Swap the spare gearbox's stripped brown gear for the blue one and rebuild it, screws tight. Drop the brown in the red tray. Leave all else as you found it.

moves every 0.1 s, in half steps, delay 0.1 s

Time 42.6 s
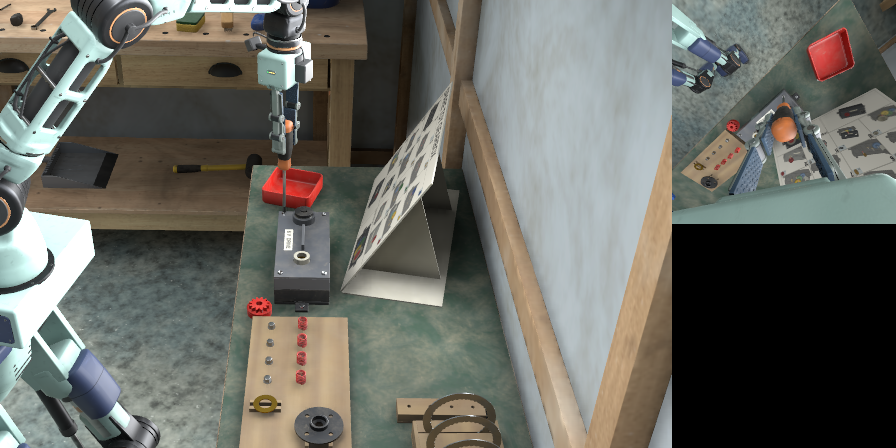C534 R478703624501600500534500594032e419618561

R502492500500482502500
R500490498500544500500
R498492496500590498500
R500498498500610498500
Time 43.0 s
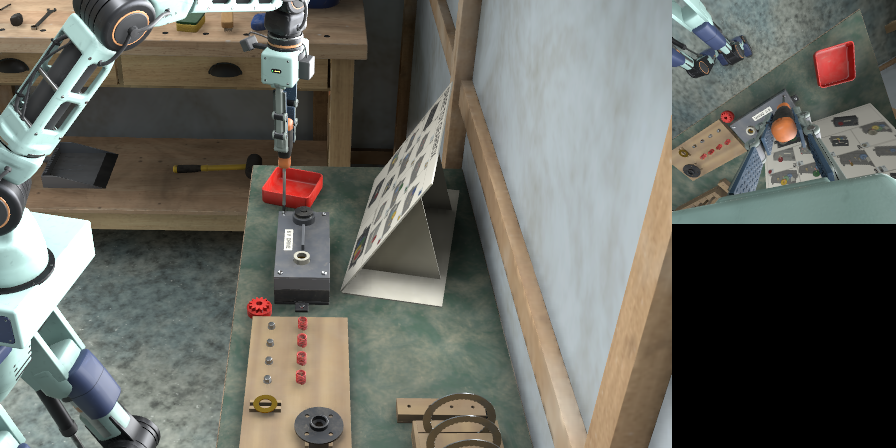C534 R478702624500600500537500593032e420618560

R502500496500612500500
R500500498500612500500
R500500500498612500500
R500500500498612500500
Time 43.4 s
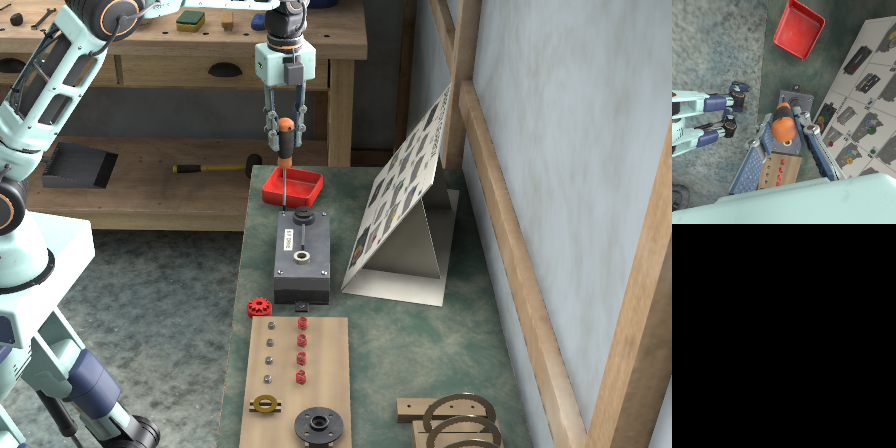C534 R478702624500600500594500534032e416616563

R496498498500614498500
R496498498500612498500
R498498498500612500500
R500500502498612500500
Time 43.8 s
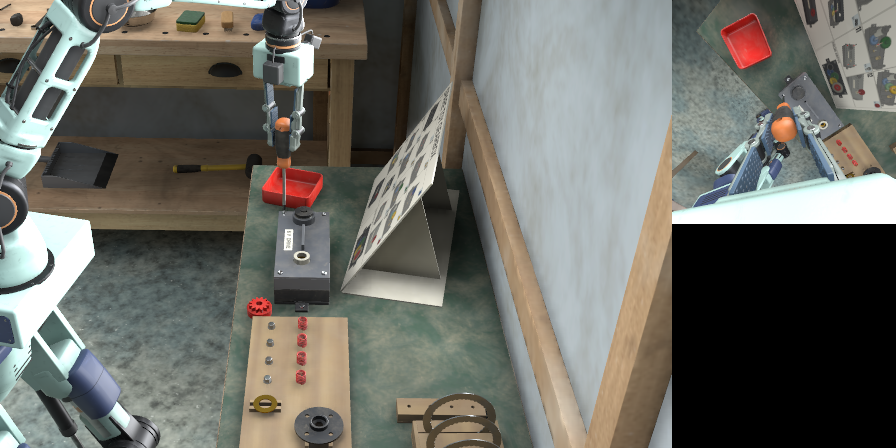C534 R477702624500600500587500451032e412615566

R498500502498614500500
R498500500500614500500
R500500500500614500500
R500500500500612500500
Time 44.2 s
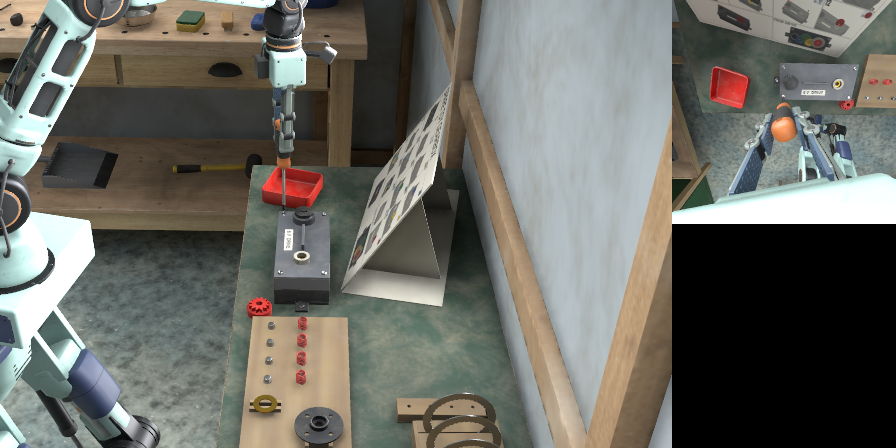C534 R477702624500600500520500402032e410614570

R496500504498614498500
R496498502498614498500
R498498500500614498500
R502500502500614500500
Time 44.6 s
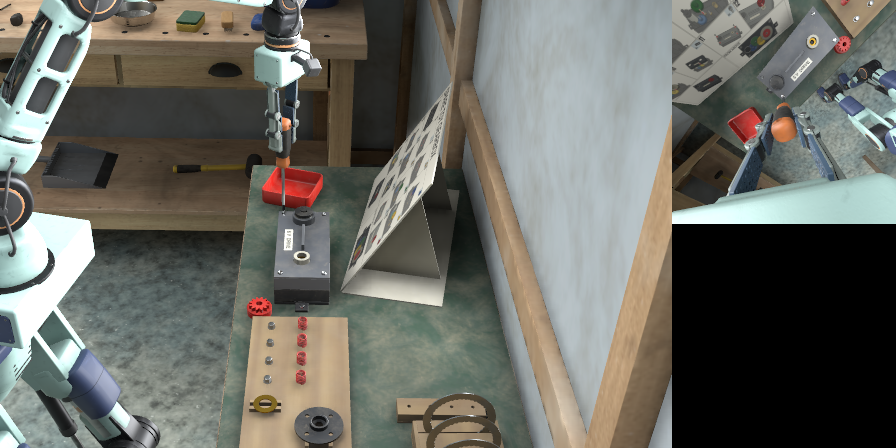C534 R477702624500600500439500421032e407614573

R502502500500612500500
R504502504498612500500
R498500500500606498500
R498500500500566498500
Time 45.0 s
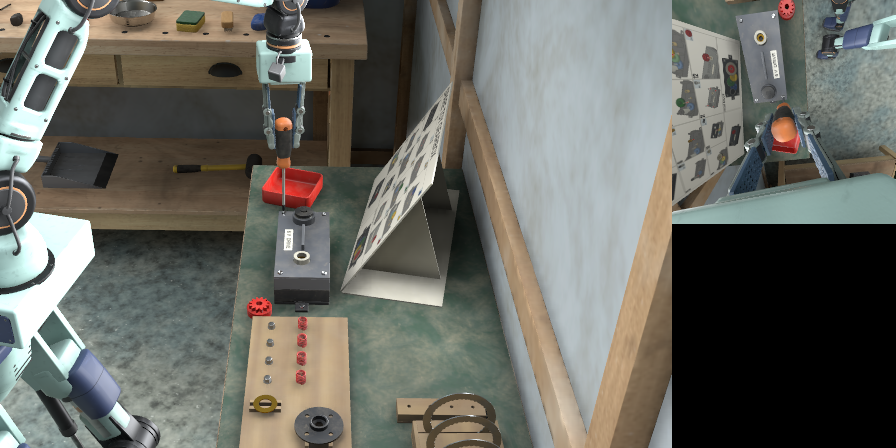C534 R477702625500600500400500493032e405614577

R500500500500524500500
hold
hold
R500506500500500500500
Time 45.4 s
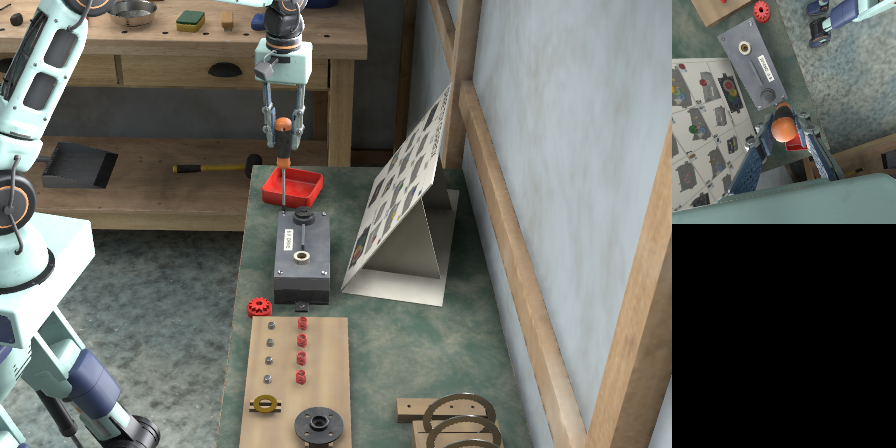C534 R477702625500600500401500513032e404614578

R500510500500496500500
R500510500500476500500
R500506500500450500500
R498506500500418500500
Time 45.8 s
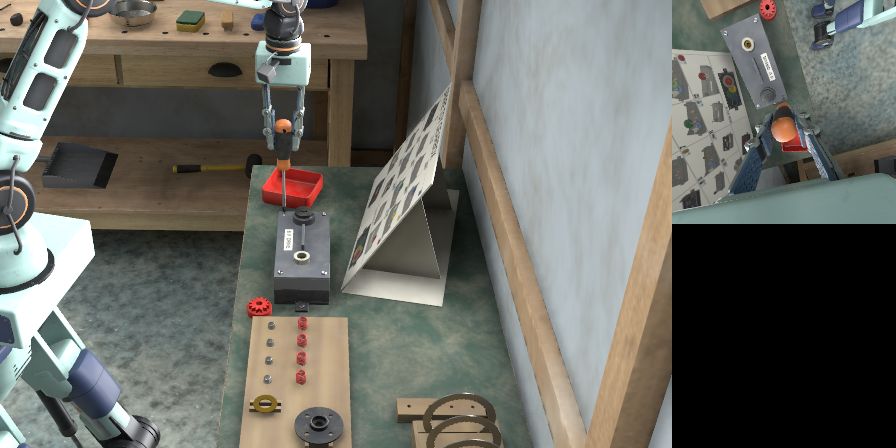C534 R477703625500600500400500500032e405615578

R498506498500392500500
R500506498500380502500
R502506498500378502500
R502506498500380502500
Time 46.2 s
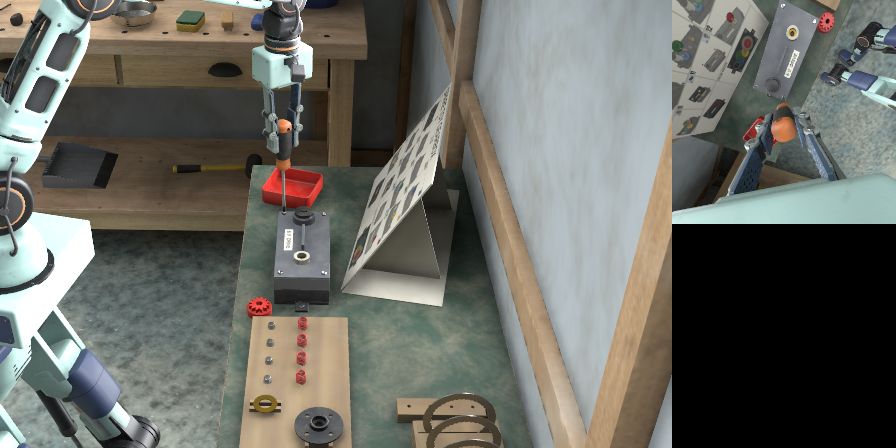C534 R477703624500600500430500429032e406614575

R500506494502380500500
R500506494502378500500
R504506498500380502500
R504506502498380502500
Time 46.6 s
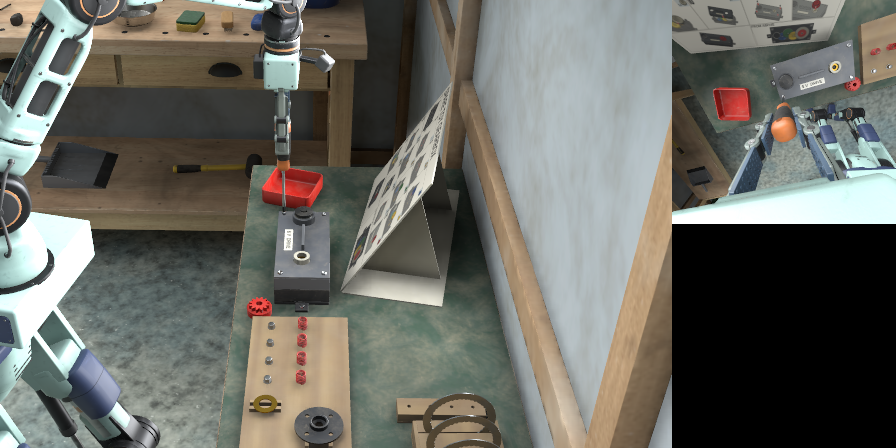C534 R477703624501600501511501401032e409614571

R502506498500380500500
R502506496502380500500
R502506500500378500500
R502506502498378500500
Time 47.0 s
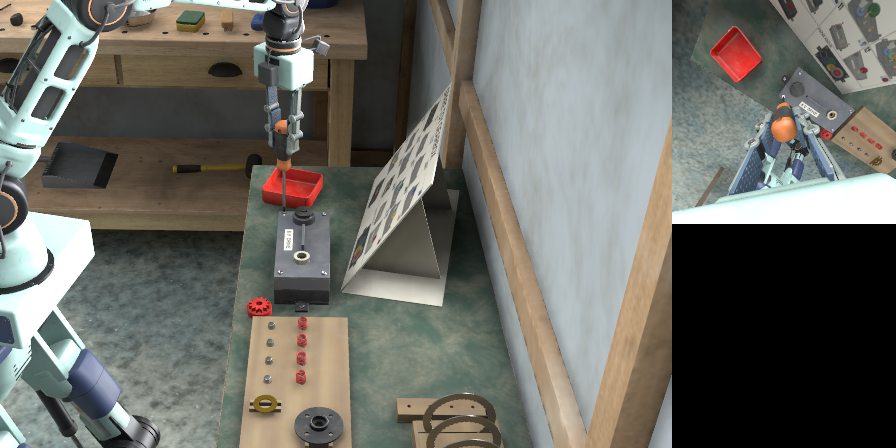C534 R477703623500600501585500447032e412615567

R502506500500378500500
R504506502500380502500
R504506502500378502500
R500506502500378500500
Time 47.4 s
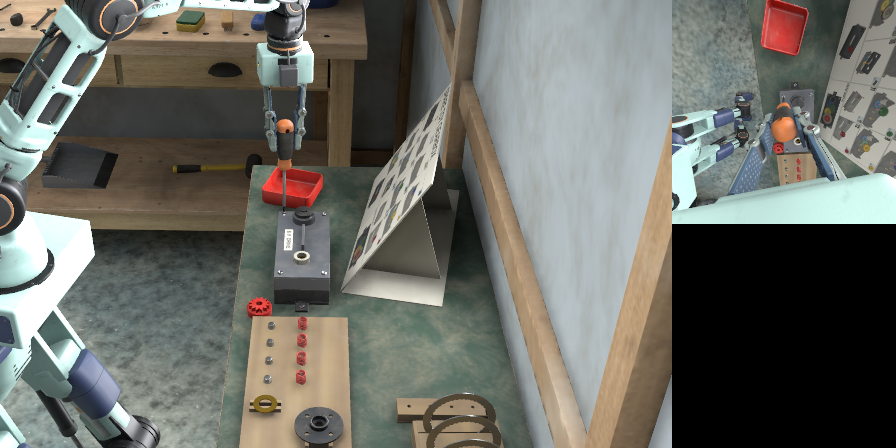C534 R478703624500600500594500533032e416616564

R500506500502380500500
R500506500502378500500
R502506502500386502500
R500498502500428500500
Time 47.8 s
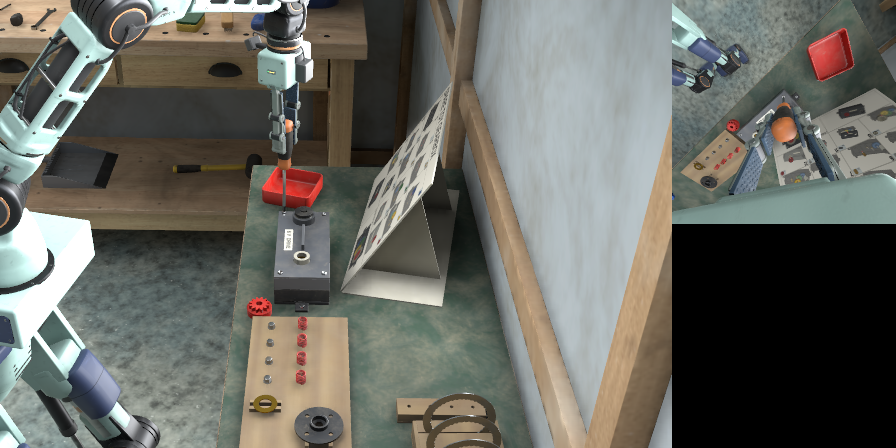C534 R478703624500600500533500594032e419618560

R500492500500482500500
R502490500500542500500
R502494498500590500500
R502498496500610500500
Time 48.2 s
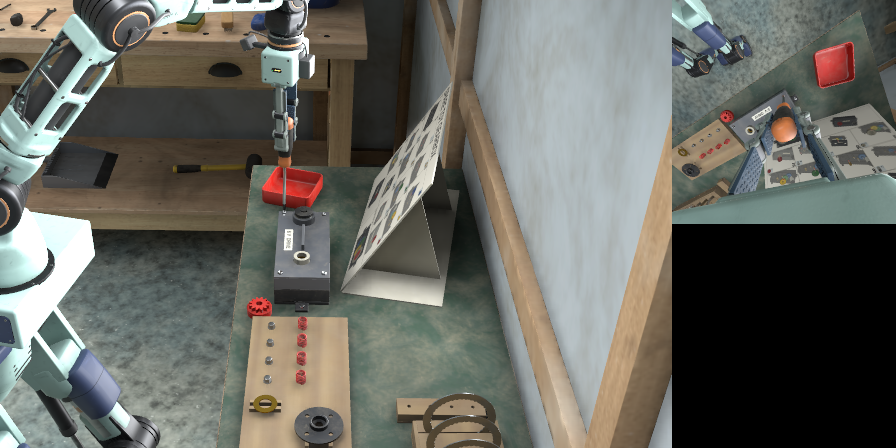C534 R478701624500600500536500593032e420619560

R498498496500612498500
R496500500498614498500
R498500500498612500500
R500500498500612500500
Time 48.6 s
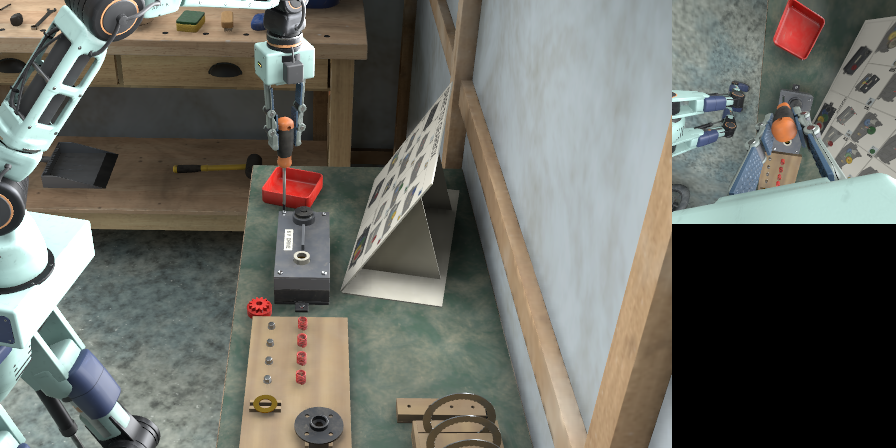C534 R478702624500600500594500534032e416616563

R500500496500614500500
R498500496500614500500
R498498502498614500500
R498498502498614500500
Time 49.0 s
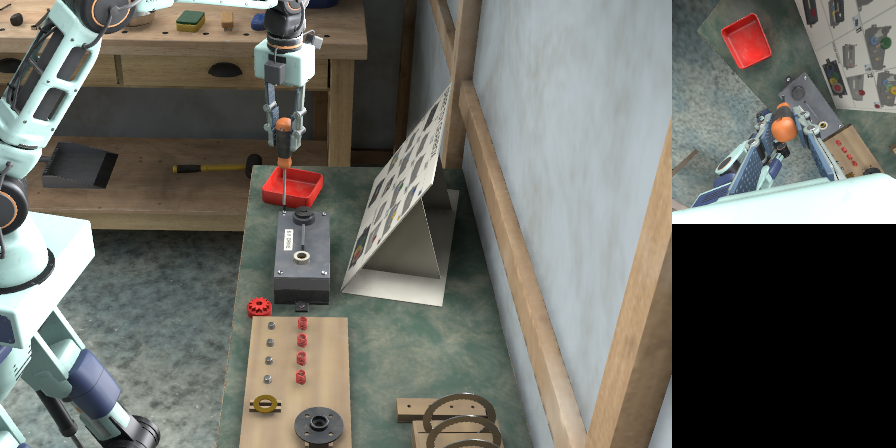C534 R478702623500600500587500451032e413615566

R496500502498614498500
R496500500500614498500
R500500500500614500500
R500500500500614500500
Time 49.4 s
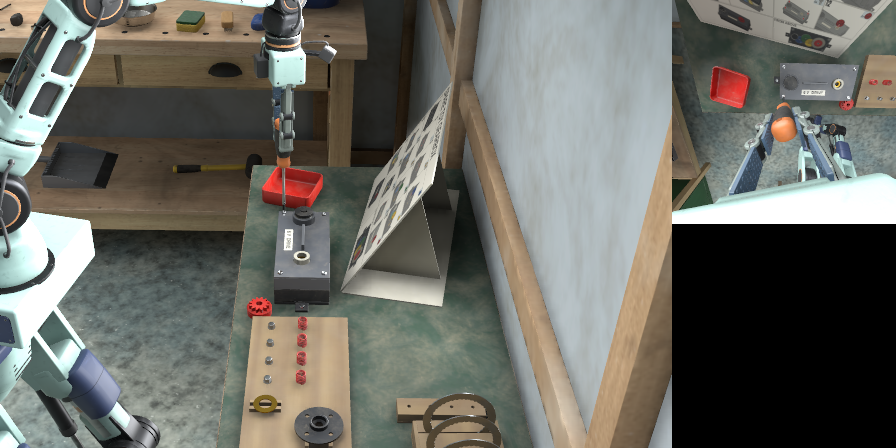C534 R477701624500600500520500402032e409614570

R500500500500614500500
R496498504498612498500
R498498504498614498500
R502500502500614500500
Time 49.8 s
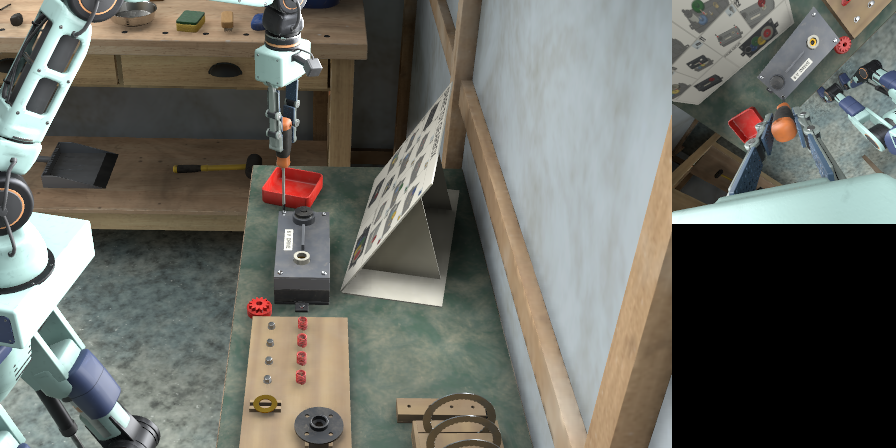C534 R477701624500600500440500420032e407614573

R504500500500614500500
R502502500500612500500
R498502504498606498500
R498500502498566498500
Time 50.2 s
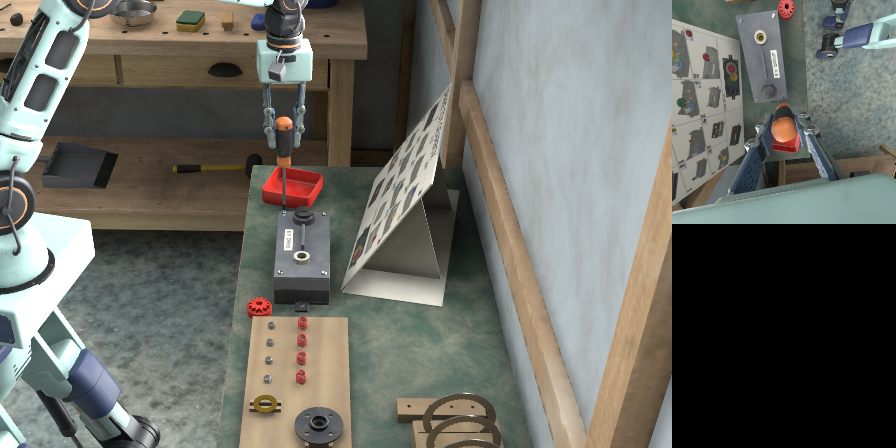C534 R477702625500600500400500493032e405614577

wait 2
R500500500500500500500
hold
R500502500
R500506500
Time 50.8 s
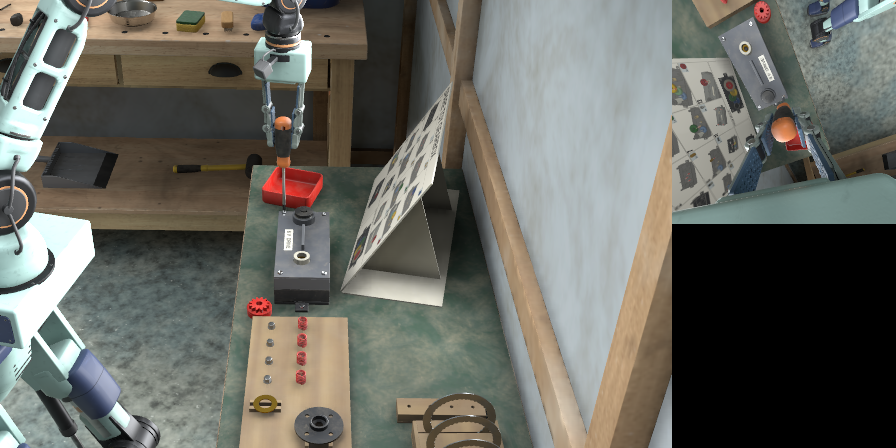C534 R477702625500600500401501513032e404614578

R502510500500496502500
R502510498502476502500
R498508498502450500500
R498508500500418500500
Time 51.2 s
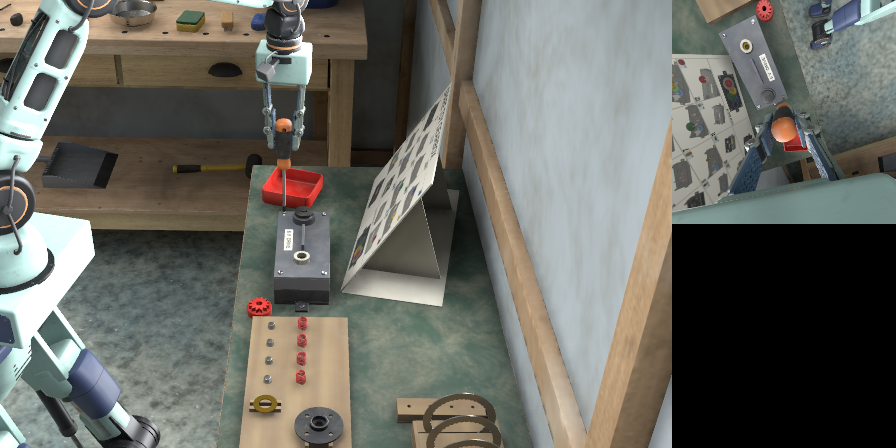C534 R477703625500600500400500505032e405615578

R498508500500392500500
R500508498500382502500
R500508496502380502500
R502508498500380502500
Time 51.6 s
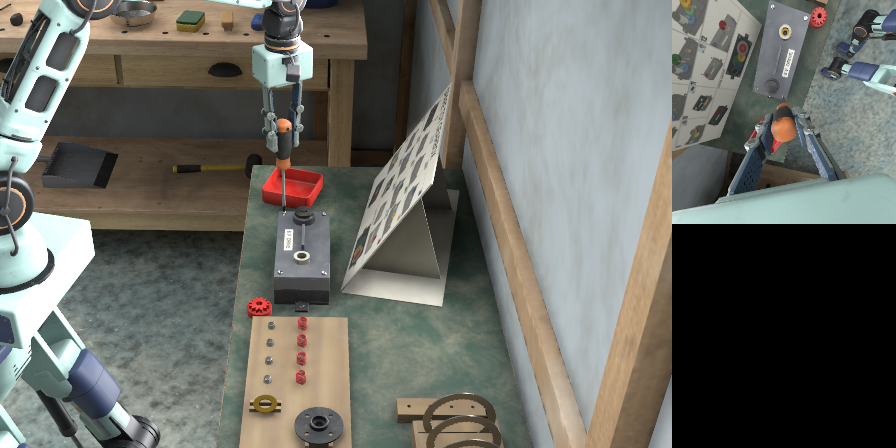C534 R477703624500600500422500437032e406614575

R502508500500378502500
R500508498500378500500
R500508496502380500500
R504508496502380502500
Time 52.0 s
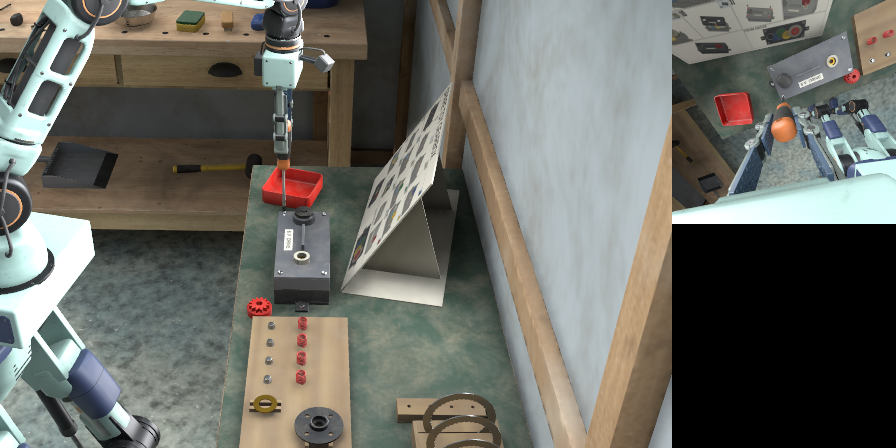C534 R477703624500600500501500400032e409614571

R504508500500380502500
R502508500500382500500
R502508500500380500500
R504508502500380502500
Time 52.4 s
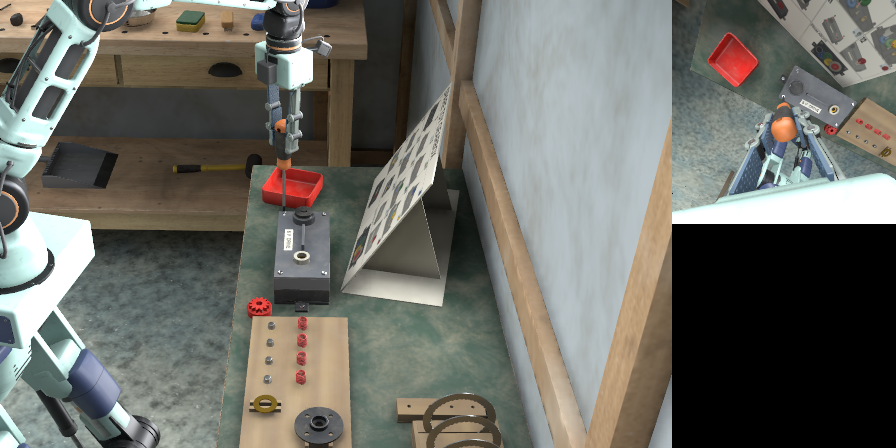C534 R477702624500600500578500438032e412615567

R504508502500378502500
R500508498502378500500
R500508500502378500500
R504508504500378502500
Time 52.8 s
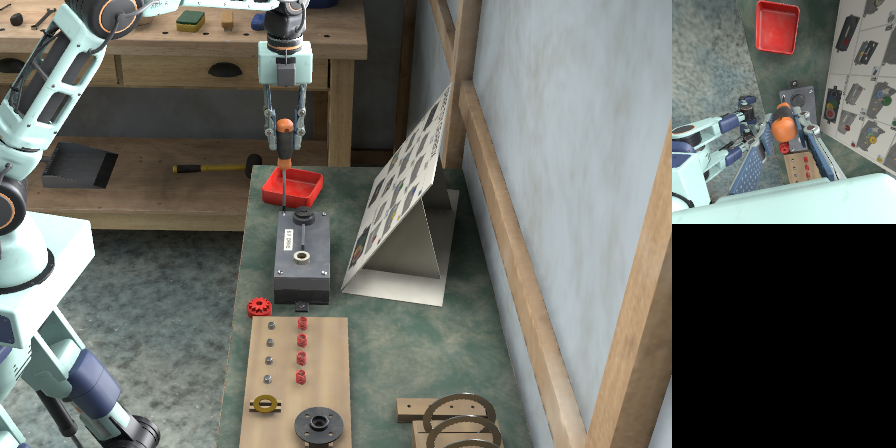C534 R478702624500600500597500522032e415616564

R504508502500378502500
R502508500502378502500
R498506500502386500500
R500500502500428500500
